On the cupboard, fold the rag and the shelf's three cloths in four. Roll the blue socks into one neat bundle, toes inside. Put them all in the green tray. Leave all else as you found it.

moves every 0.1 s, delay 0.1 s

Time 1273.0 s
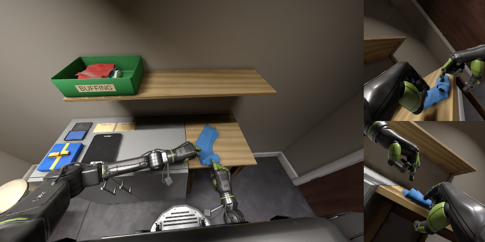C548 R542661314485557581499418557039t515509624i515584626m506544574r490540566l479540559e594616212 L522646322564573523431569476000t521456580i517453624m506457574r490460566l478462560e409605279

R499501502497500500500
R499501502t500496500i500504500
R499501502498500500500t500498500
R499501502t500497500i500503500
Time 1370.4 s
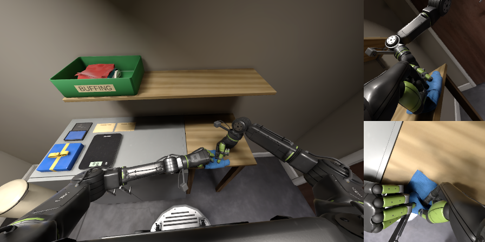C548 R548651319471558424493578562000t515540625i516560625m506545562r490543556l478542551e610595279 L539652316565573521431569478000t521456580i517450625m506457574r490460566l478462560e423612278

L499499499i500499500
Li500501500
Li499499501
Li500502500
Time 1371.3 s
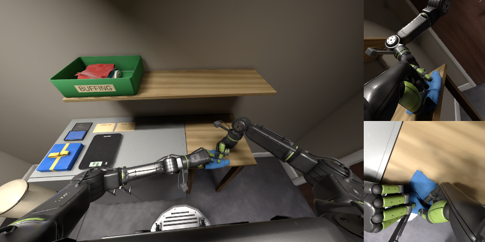C548 R548651319471558424493578562000t515540625i516560625m506545562r490543556l478542551e610595279 L539652316565573521431569478000t521456580i517451625m506457574r490460566l478462560e423613278

L500503499i500502499
L500504499i500503499
R500498499t501510497i502490498m500500502r500499502l500499501
Rt500500499i500496499m500500504r500499504l501499503 L499503499500499501500i500504499
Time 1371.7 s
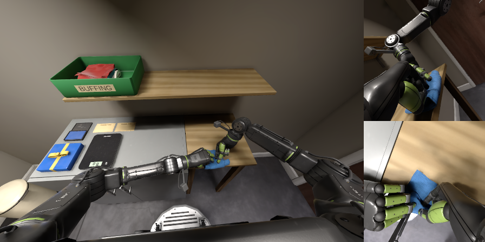C548 R548651319471558424493578562000t515540625i515561625m506545562r490543556l478542551e610595279 L539653316566573520431569478000t521456580i517451624m506457574r490460566l478462560e423613278

R500497499t500494500i500499500m500498508r500498508l501498507
R499496498t499493500m500499506r500499505l501499504 Li501504498
R499496498t500491499i500502499 L499502499
R500497499m500500502r500500502l500500502
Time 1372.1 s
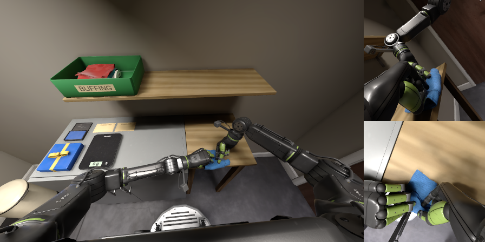C548 R548651319471558424493578562002t515535625i515562626m506543570r490541563l479540557e610595279 L539654316565573521431568477000t521456580i517453624m506457574r490460566l478462560e424613278

R500497499t500494500i500505499m500500502 L499502499i501505498
Ri500505500m500500502r500500502 Li501506498
Ri500503500m500500502 Li501507497
Ri499500500m500500502r500499501l500499501 Li501508497
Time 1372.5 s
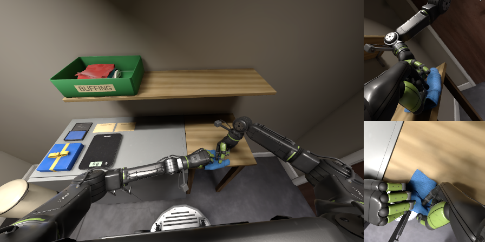C548 R549650318471558424493578562013t515527624i516567625m506543572r490541565l478540558e610595279 L539654316565573521431568477000t521456580i518454624m506457574r490460566l478462560e424613278

Li501508497
Rt500501500
Li501505497
R499498499 Li501504498
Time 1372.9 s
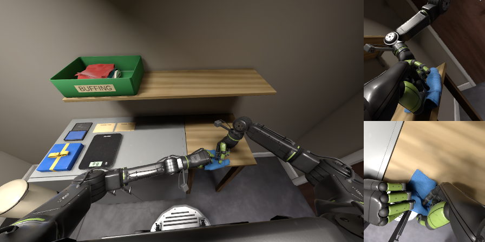C548 R549650318471558424493578562013t515527624i515567625m506543574r490540566l478539559e610595279 L539654317565573521431568477000t521456580i518457623m506457574r490460566l478462560e424613278

Li500503498
R499499499
hold
Li501504498
Li501505498
Li501506498
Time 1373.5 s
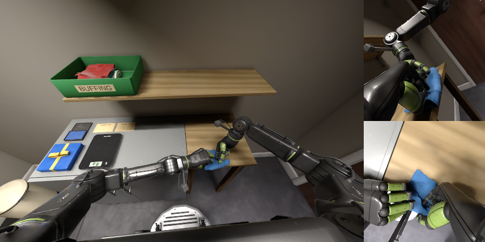C548 R548650318471558424493578562012t515528624i515567625m506543574r490540566l478539559e610595279 L539654316565573521431568477000t521456580i518456622m506457574r490460566l478462560e424613278

Li501506497
Li501506497
hold
Li501507497
hold
Li501505497
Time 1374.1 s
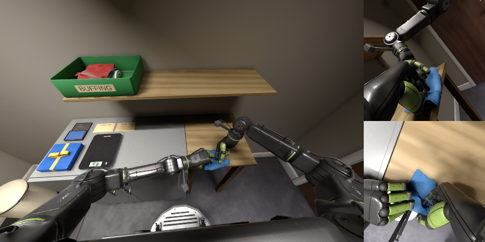C548 R548650318471558424493578562012t515528624i515567625m506543574r490540566l478539559e610595279 L539654317565573521431568477000t521456580i519459622m506457574r490460566l478462560e424613278

hold
Li499503498
Li499504498
hold
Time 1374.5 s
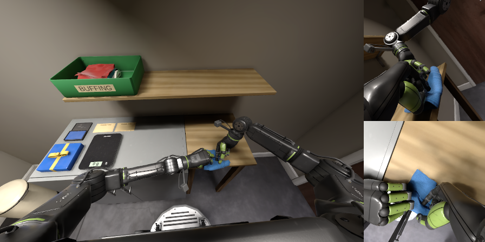C548 R548650318471558424493578562012t515528624i515567625m506543574r490540566l478539559e610595279 L539654317565573521431568477000t521456580i520460621m506457574r490460566l478462560e424613278

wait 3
R500498500 Li500503499
R500498502501500500500
R500498505
R500497506502500500500 Li499500499
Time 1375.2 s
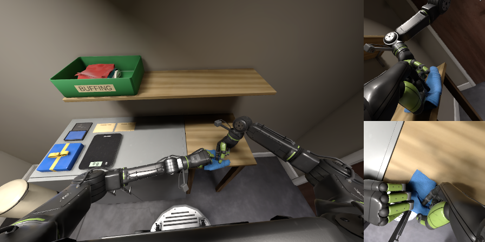C548 R549650319471558424493578563012t515528624i515567625m506543574r490540566l478539559e610595279 L539654316565573521431568477000t521456580i518459622m506457574r490460566l478462560e424613278

R500496506503500500500 Li498499499
R501496506503500500500 Li498500500
R500496505503500500500 Li498500500
R500496503504500500500t500499500i500500501
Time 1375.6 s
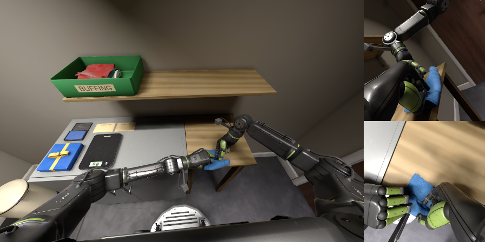C548 R549649322471561426493576565012t515528624i515567625m506543574r490540566l478539559e610594280 L539654316565573521431568477000t521456580i518458622m506457574r490460566l478462560e424613278

R500496500505500500500 Li499503498
R499495498506501500500t500498500i500501500
R499493496508501500500
R499492495510501500500t500498500i500502500 Li499501499
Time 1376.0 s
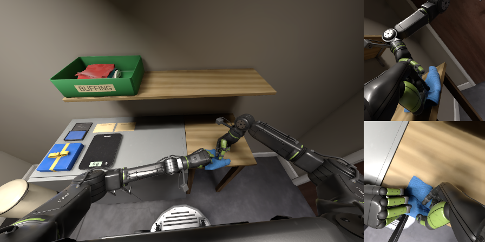C548 R549648323471565430493571570013t515527624i515567626m506543574r490540566l478539559e612593278 L539654316565573521431568477000t521457581i518457623m506457574r490460566l478462560e424613278

R499492495511502500500 Li498501499
R499492495513502500500t500498500i500502500 Li498500499
R499492494514502500500 Li498499500
R499492493515502500500t500498500i500502500
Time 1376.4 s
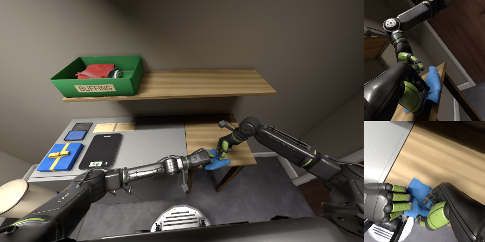C548 R549645322470577444495557582017t515524624i515569626m506543574r490540566l478539559e618590272 L539654316565573521431568477000t521457581i518457623m506457574r490460566l478462560e424613278

R499493492515501499500 Li497498500
R498493492515501499500t500498500i500502500
R498494493515501500500 Li497498500
R499496492515501499500t501497500i500502500 Li497497500
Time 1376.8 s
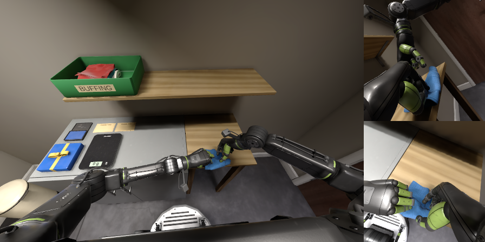C548 R549643320470588464498537593019t515523624i515571626m506543574r490540566l478539559e623585265 L539654317565573521431568477000t521457581i518456623m506457574r490460566l478462560e424613278

R498498491515501499500i500502500 Li496496501
R498499491515501498500t500497500i500503500 Li496496501
R498500489515501497500 Li496496501
R498501488515501496500t500498500i500502500 Li496496501
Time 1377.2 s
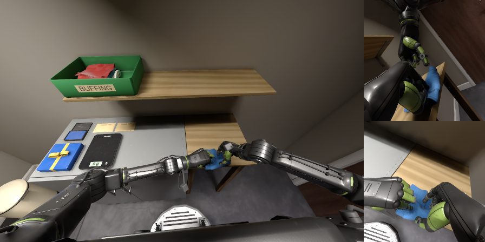C548 R549642318471595486500514599024t515520624i515574626m506543574r490540566l478539559e626583258 L539654317565573521430568477000t521456580i517453624m506457574r490460566l478462560e424613278

R498502488516500495500t500498500 Li496497500
R498502488517500495500t500497500i500502500
R498502488517501495500t500498500 Li497501499
R498503489517501495500t500497500i500503500e496512483 Li496501499
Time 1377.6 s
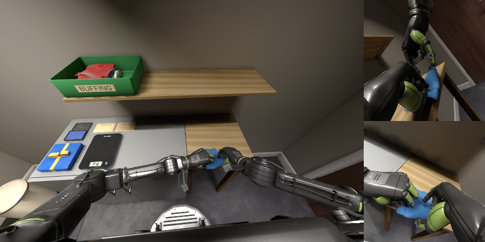C548 R549643314477597507500493600027t515518624i515576626m506543574r490540566l478539559e627585250 L539655317565573521430568477000t521456580i517449625m506457574r490460566l478462560e424613278

R498503490517501495500t500498500e496512483
R498503491517500496500t500497500i500503500 Li497501499
R498504493516500497500 Li498503499
R498504495515500499500t500499500 Li498504498
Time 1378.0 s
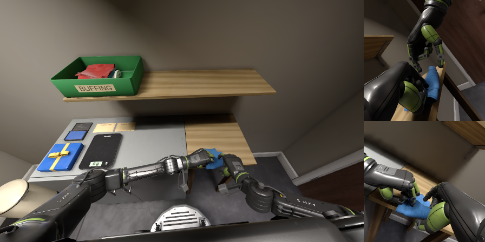C548 R548645310485593534500465594032t515514624i515579626m506543574r490540566l478539559e625590243 L539655317565573521430568477000t521456580i517448625m506457574r490460566l478462560e424613278

R499504496515499500500 Li498505498
R499505497515499500500 Li499505498
R498505497515499500500 Li499507498
R498505497516499500500 Li500507497
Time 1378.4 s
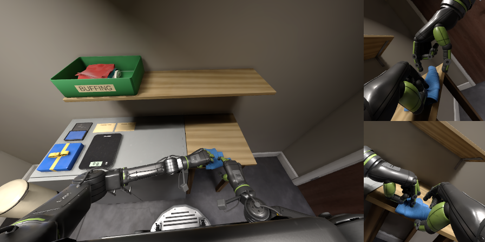C548 R548647310485583554499445583033t515513624i515580626m506543574r490540566l478539559e622594235 L539655317565573521431568477000t521456580i517451624m506457574r490460566l478462560e424613278

R498506497517499501500 Li500508497
R499507498517499501500t500499500i500501500 Li501507497
R498507498516499500500 Li501508497
R498506498515499500500 Li501506497
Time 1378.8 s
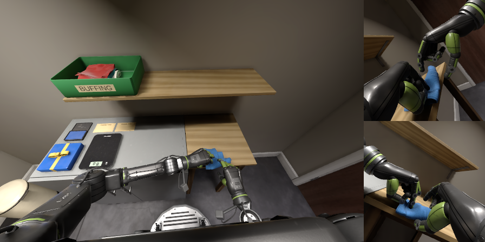C548 R548649309483569571498428569033t515513624i515580626m506543574r490540566l478539559e618600230 L539655317565573521431568477000t521456580i518455623m506457574r490460566l478462560e424613278

R498505499514499501500 Li500503498
R498505499512499501500 Li501506497
R499504499510499500500 Li501505497
R499503499509499500500 Li500502499
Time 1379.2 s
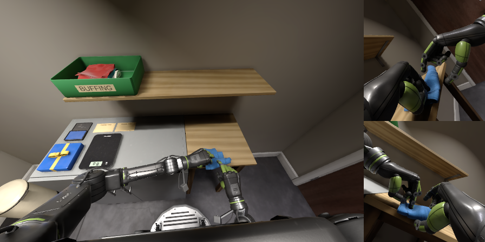C548 R547651309481551584498414552035t515513624i515581626m506543574r490540566l478539559e613606230 L539655317565573521430568477000t521456580i518459622m506457574r490460566l478462560e424613278

R499502499506499500500 Li499500500
R499501499504500500500
hold
R499500500 Li499500500
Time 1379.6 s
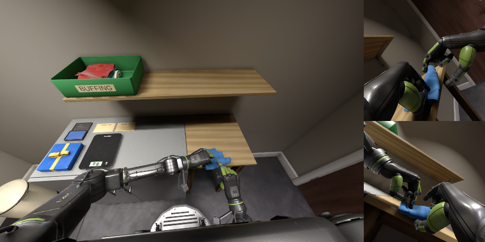C548 R547653309480540589498409541035t515513624i515581626m506543574r490540566l478539559e610609230 L539655317565573521430568477000t521456580i518459622m506457574r490460566l478462560e424613278

hold
Li499500500
Li499500500
Li499499500
Li498499500
Li498497501
Li497497501
hold
Li498499500
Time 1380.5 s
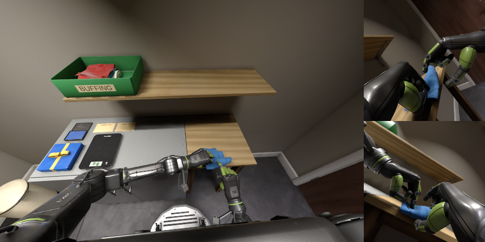C548 R547653309480540590498409540035t515513624i515581626m506543574r490540566l478539559e610609231 L539655317565573521430568477000t521456580i518456623m506457574r490460566l478462560e424613278

Li498500499
R500500501t500501500i500499500 Li499501499
R500501503499499500500 Li499502499
R501503505t500503500i500497500 Li499503499
R501505505499498499500t501507499i501493499m500500498r500500499l501500499 Li500504498
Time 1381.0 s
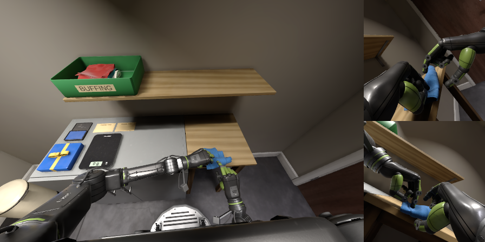C548 R547653310480541589498409541034t515513624i515581626m506543574r490540566l478539559e610609231 L539655317565573521430568477000t521456580i518455623m506457574r490460566l478462560e424613278

R501506504499498499500t500502500i500498500m499500500r499500500l501500500 Li500505498
R500505502m500500501r500500501
R499505501t500499500i499501500r500500501 Li500504498
R499505500500499500500 Li500504498
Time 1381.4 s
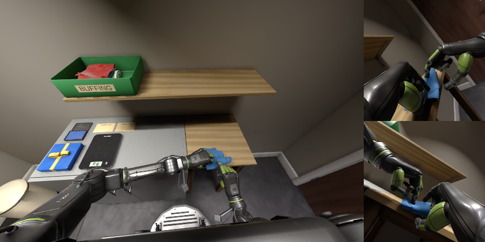C548 R548656312478542588496409542029t515516624i515577626m506543574r490540566l479539559e610609232 L539655317565573521430568477000t521456580i518458622m506457574r490460566l478462560e424613278

R499505500t500503500i500497500
R499505500t500507499i501492499m500500498r500500498l500500498
R499504500501500500500t500502500i500497500m500500499r499500500l500501500
Rt500499500i500501500m500500501r500500501l500500501 Li500502499
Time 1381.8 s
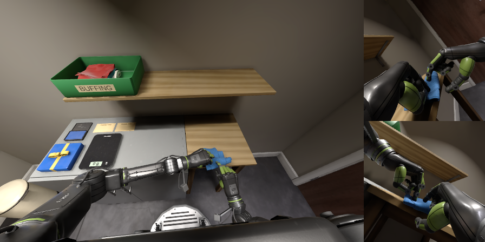C548 R548658312477542588496409542024t515519624i515575625m506543574r490540566l479539559e609610233 L539655317565573521430568477000t521456580i519460621m506457574r490460566l478462560e424613278

R499501499501499500500t500500501i500498500m500500501r500500501l500500501
R499501499502499500500t501506500i501492499m500500498r500500498l500500499
R499500498502500500500t500501500i500498500m499500500r500501500l501500500
R499499497502500500500t500505499i500494499m500500499r500500499l500500499
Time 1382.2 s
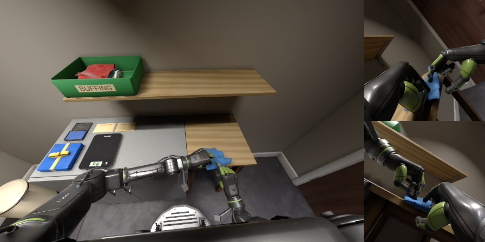C548 R548659312477539589496408539022t515521624i515574625m506543574r490540565l479539559e608611234 L539655317565573521430568477000t521456580i519461621m506457574r490460566l478462560e424613278

R500499497503500500500t499500500i500499500m500500501r500500501l500500501
R500499498503500500500t500504500i500495500m501500500r500500499l500500499 Li500501500
R499498498502500500500t500502500m500500501r500500501l500500501
R499498498502500500500t500502500i500495500
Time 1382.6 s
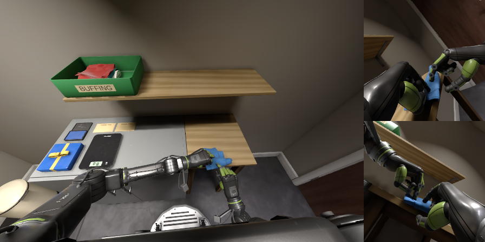C548 R548659311477536590496407536019t515524624i515573625m506543573r490540565l479539559e607612234 L539655317565573521430568477000t521456580i519460621m506457574r490460566l478462560e424613278

Ri500497499 Li500501499
Rt500505499i501493498m500500499r500500499l501500499
Rt500499500i500498500m500501500r500500499l501500500 Li499499500
Rt500503500i500495500m500500499r500500499l500500499
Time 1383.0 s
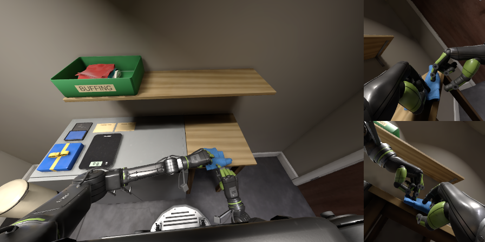C548 R548659311476534591496406534015t515526624i515569625m506543574r490540566l478539560e607612233 L539655317565573521430568477000t521456580i519461621m506457574r490460566l478462560e424613278

Rt501506499i501491499m500500497r500500497l500500497
Rt500498500i499500500m500500501r500500501l500500501
Rt499496501
Rl500500502
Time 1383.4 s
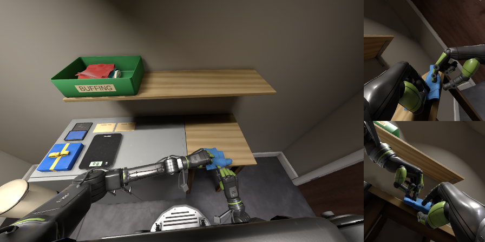C548 R548659311477534591496406534007t516531623i516564625m506543571r490540564l479539557e607612233 L539655317565573521430568477000t521456580i519460621m506457574r490460566l478462560e424613278

hold
hold
R499498500t500506500i500495500
R499496501
Rt500506500i500495500 Li500501500
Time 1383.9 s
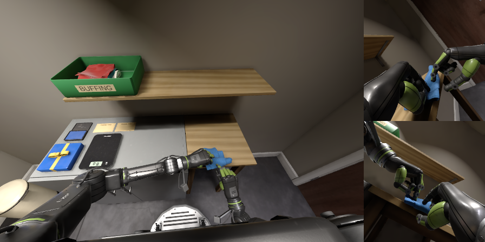C548 R548659311477534591496406534013t515527625i515568625m506543574r490540566l478539560e607612233 L539655317565573521430568477000t521456580i519459621m506457574r490460566l478462560e424613278

Rt500505500i501494500
R499499500t500504500i501494500 Li500501499
Rt500504500i501494500
Rt500505500i501493500 Li499500500
